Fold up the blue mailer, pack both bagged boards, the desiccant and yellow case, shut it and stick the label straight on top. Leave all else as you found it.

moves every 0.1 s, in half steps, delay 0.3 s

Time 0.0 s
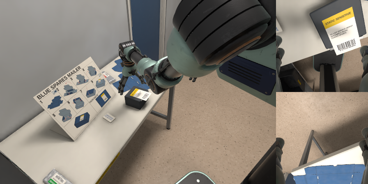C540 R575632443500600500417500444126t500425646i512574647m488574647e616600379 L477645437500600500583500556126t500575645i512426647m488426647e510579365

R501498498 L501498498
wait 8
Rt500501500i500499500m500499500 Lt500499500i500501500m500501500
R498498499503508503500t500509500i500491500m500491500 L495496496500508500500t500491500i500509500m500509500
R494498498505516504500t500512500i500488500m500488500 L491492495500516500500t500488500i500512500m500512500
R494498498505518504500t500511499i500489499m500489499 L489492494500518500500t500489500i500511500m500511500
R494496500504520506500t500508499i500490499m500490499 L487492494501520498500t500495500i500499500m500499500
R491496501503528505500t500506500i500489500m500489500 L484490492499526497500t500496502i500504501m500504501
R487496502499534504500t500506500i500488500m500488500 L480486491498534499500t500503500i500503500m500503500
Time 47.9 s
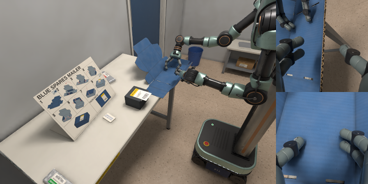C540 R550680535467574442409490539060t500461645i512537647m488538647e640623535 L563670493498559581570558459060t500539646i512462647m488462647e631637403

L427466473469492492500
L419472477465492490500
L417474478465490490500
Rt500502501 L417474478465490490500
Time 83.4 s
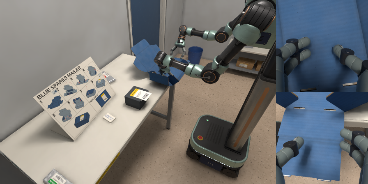C540 R566674572471572436409500541061t500460645i512538647m488538647e648627563 L539680512527587542572511431037t500528645i512473646m488474646e590634446

Rt500499500i500501500m500501500 L499500497500500500500
Rt500487501i500514501m500513501
Rt500464497i500537497m500536497
Rt500451488i500552488m500552488 L503500497
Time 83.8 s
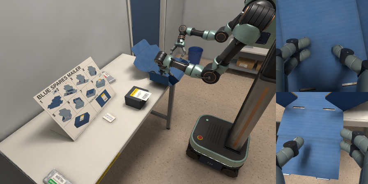C540 R566674572471572436409500541061t500460645i512538647m488539647e648627564 L539680512527587542572510431037t500527645i512473646m488473647e590634446

Rt500453480i500548481m500548481
Rt500472484i500530484m500530484
Rt500486490m500514490
Rt500495496i500505496
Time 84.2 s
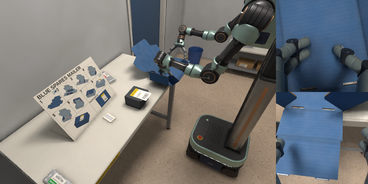C540 R566674572471572436409500541126t500412636i512589638m488589638e648627563 L538680512527587542572511431038t500528645i512473646m488472647e590634446

Rt500497496
Rt500499497 Li500499500
R495504490497500501500 Lt500502500
R472520465485498506500
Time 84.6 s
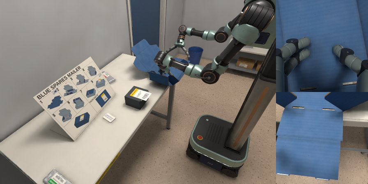C540 R566674572471572436409500541126t500399627i512602629m488602629e648627563 L538680512527587542572511431038t500528645i512473646m488472647e590634446

R452534443475498511500
R446534435475498511500t500498499
R455526440482498509500 Lt500502501
R465514448490500505500 Lt500502501
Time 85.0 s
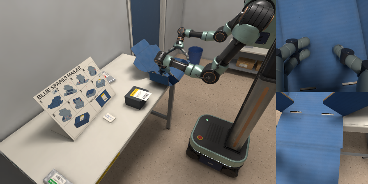C540 R560678566469564429408500540126t500400626i512603628m488602629e642625563 L538680512527587542572511431039t500528645i512472646m488472647e590634446

R481504458497500501500 Lt500502501
R502498469
R520498477499498502500
R528500480497498501500
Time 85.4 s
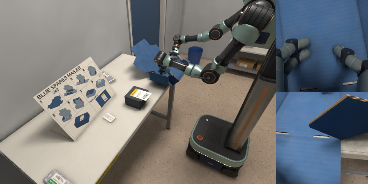C540 R552682553468556423408500539126t500398625i512603628m488602629e635621560 L538680512527587542572511431039t500528645i512472646m488472647e590634446

R527498482497498501500 Lt500503501
R527498482497498501500i500499501
R523498482497502501500
R513498479497510501500 Lt500502500
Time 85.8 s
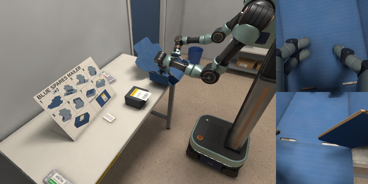C540 R557682549468554422407500538126t500398625i512603628m488602629e640626556 L538680512527587542572511431040t500529646i512472646m488472647e590634446

R502498475497516501500
R496500475500520500500i500498502 Lt500501500
R493500478500522500500i500497502
R494498485
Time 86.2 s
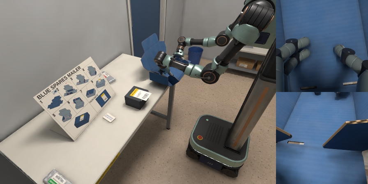C540 R559682546461553425411500546126t500398625i512604627m488602629e647631550 L538680512527587541572510431041t500531646i512472646m488472647e590634446

Lt500499500
hold
Ri500501499
R501498498499498502500i500502499
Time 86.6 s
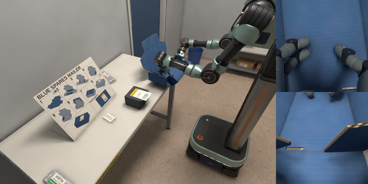C540 R558682543455553428415500553126t500397625i512600630m488602629e651633546 L538680512527587541572510431041t500530646i512472646m488472647e590634446

R509500499498490506500t500501501
R515504499499488508500i500502499 Lt500499500
R514506490499498508500
R508504482499508508500i500498502 Lt500498500
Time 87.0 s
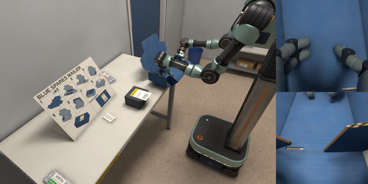C540 R559682543458551425413498549126t500398626i512604627m488602629e650633547 L538680512527587541572510431041t500530645i512472646m488472647e590634446

R501500479499516504500i500496503
R496500482499518502500
R496500488i500495504
R498500493500502500500
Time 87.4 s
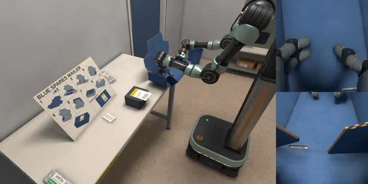C540 R560683541450549428417495555126t500398626i512604627m488602629e655635544 L538680512527587541572510431040t500529645i512472646m488472647e590634446

R499498497t500500499
hold
R499498497500502500500m500493504
R497498495500506500500t500499500i500499500m500487509
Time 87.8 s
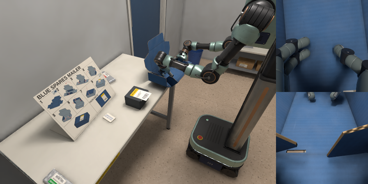C540 R559683540448548430418495557126t500398625i512602629m488602629e656635541 L538680512527587541572510431039t500529645i512472646m488472647e590634446

R496496492499506497500t500501501i500499501m500500501
R497494495t500509507i500495504m500498502
Rt500518512i500490508m500492505 Lt500501501
R500494500499500497500t500521513i500484510m500486508
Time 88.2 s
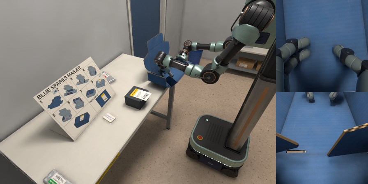C540 R559683539446548431420496560126t500398626i512601630m488596633e657636540 L538680512527587541572510431039t500528645i512472646m488472647e590634446

R502492501i500486509m500489506 Lt500502501
R501494503501500496500t500518509i500480509m500484506
R502494501501498496500t500516508i500482508m500483506 Lt500503501
R502494501499498497500t500517508i500482507m500482506
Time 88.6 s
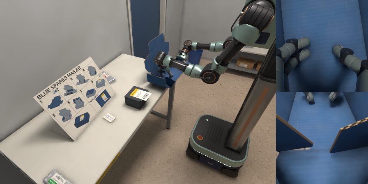C540 R559682539447549431420497560126t500413636i512592636m488587639e657636540 L538680512527587542572511431038t500527646i512472646m488472647e590634446

R504494501499498497500t500512506i500488505m500485506
R504494501499498497500t500509504i500491504m500487505 Lt500502500
R504494501499498497500t500505503i500494503m500489505
Rt500502501i500496502m500491504
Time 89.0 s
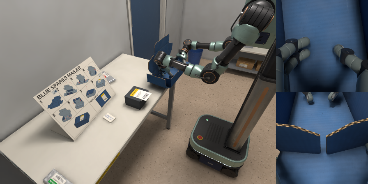C540 R559681540448550431419499559126t500417639i512585639m488581641e656636541 L538680512527587542572510431040t500529646i512472646m488472647e590634446

Rt500500501i500498501m500492503
Rm500494503
Rt500500501i500500501m500498501
Rt500501500i500502500m500501500
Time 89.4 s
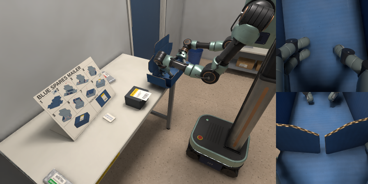C540 R559681540449550430419500559126t500414638i512585639m488580641e656635541 L538680512527587542572510431040t500530646i512472646m488472647e590634446

Rt500501500m500502500
R501498498t500501500m500501500
Ri500499500m500501499
Rt500500501m500501499
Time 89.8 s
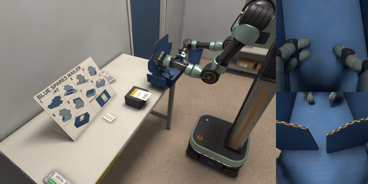C540 R559681540449550430419500559126t500412637i512589638m488583641e656635541 L538680512527587542572511431040t500529645i512472646m488472647e590634446

Rm500502499
Rt500501501i500497502m500502499
Rm500502499
hold
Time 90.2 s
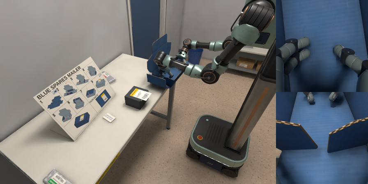C540 R559681540449550430419500558126t500410637i512589637m488584640e656635541 L538680512527587542572511431040t500529645i512472646m488472647e590634446

Rt500506503i500494503m500496502 L503504499t500501500
R498496499t500513506i500489505m500490504 L503508499
Rt500520509i500483508m500484507 L503508499
R496496499t500522509i500481509m500482507
R494498498t500520508i500482508m500482507 Lt500501501
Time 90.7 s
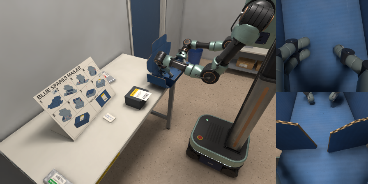C540 R559681540449550430419500558126t500412638i512588638m488583641e656635541 L538680512527587542572511431040t500529645i512472646m488472647e590634446

R494498498i500483507m500482506
Rt500517507i500485506
Rt500515507i500485507m500483507 L504508501
Rt500509505i500490505m500488505 Lt500502501
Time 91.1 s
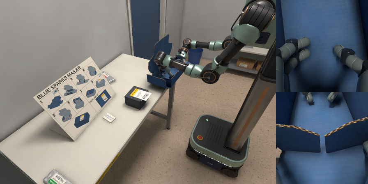C540 R559680541449550430419500559126t500417640i512583640m488577644e655635542 L538680512527587541572510431039t500529645i512472646m488472647e590634446

Rt500507503i500494503m500493503
Rt500505503i500496502m500496502 Lm500500499
R494498492t500503501i500498501m500498501
R492498491t500501500i500500499m500501500 Lt500502502
R491496489t500499499i500501499m500501500 Lt500503502
R491494490t500498499i500502499m500502500 Lm500500501
